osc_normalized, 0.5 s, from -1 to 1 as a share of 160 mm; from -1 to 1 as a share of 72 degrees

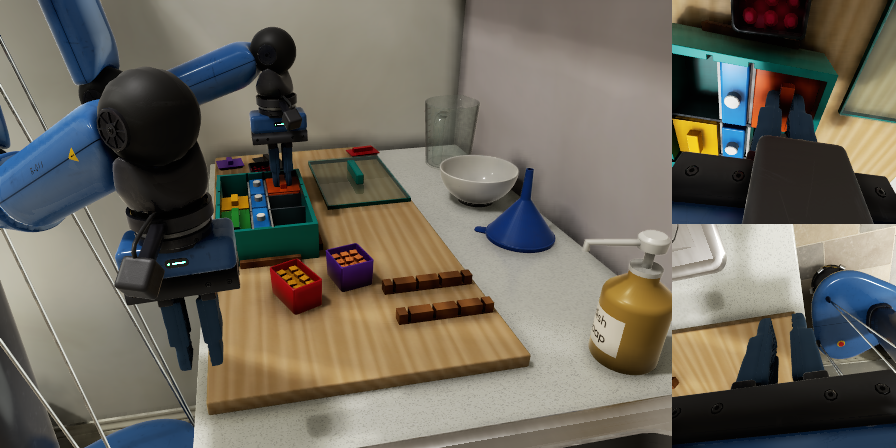R 310 -408 111, 4 -4 -100, -100 0 -4, 17. L 433 88 80, 0 0 -100, 100 1 0, 10. Base. Camera 369 -827 445, 16 88 -45, 98 -18 -2

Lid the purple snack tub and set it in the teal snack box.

[0.000, 0.000, 0.000, 0.000, 0.000, 0.000, 0.63, -0.005, 0.001, 0.040, 0.000, 0.000, 0.000, 0.46, 0.000, 0.000, 0.000]
